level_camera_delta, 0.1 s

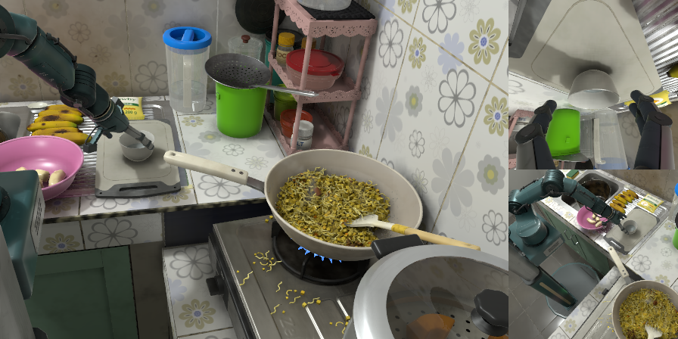R -245 618 957, 26 82 51, -90 0 45, 98, tips 0 -57 122, 10 55 123, -10 55 123. Camera 1495, 4 58 81, 100 -8 0

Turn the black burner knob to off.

R494473480500500500501t500499500i500500500m500500500
